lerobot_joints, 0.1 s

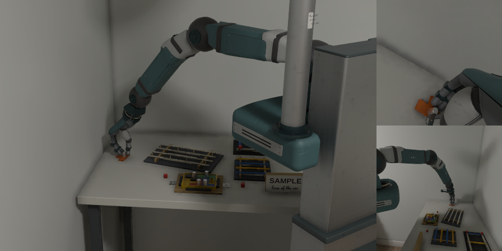R joints -19 79 60 12 -12, 707 236 27, -7 -16 -98, 86 49 -14, 16, tips 15 31 124, 21 62 126, 4 63 126. Torso joints 775. Camera -823 923 768, 79 -50 -36, -53 -85 0
{"j1.pos": -19.4, "j2.pos": 78.5, "j3.pos": 59.7, "j4.pos": 12.1, "j5.pos": -12.5, "grip.pos": 17, "thumb_x.pos": 14.6, "thumb_y.pos": 31.2, "thumb_z.pos": 124.3, "index_x.pos": 21.4, "index_y.pos": 62.1, "index_z.pos": 125.5, "middle_x.pos": 3.7, "middle_y.pos": 62.7, "middle_z.pos": 125.6, "t1.pos": 774.8}

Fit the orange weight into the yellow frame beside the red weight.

{"j1.pos": -19.4, "j2.pos": 79.1, "j3.pos": 59.3, "j4.pos": 11.7, "j5.pos": -12.5, "grip.pos": 6, "thumb_x.pos": 14.6, "thumb_y.pos": 37.2, "thumb_z.pos": 124.3, "index_x.pos": 21.4, "index_y.pos": 56.1, "index_z.pos": 125.5, "middle_x.pos": 3.7, "middle_y.pos": 56.7, "middle_z.pos": 125.6, "t1.pos": 774.9}
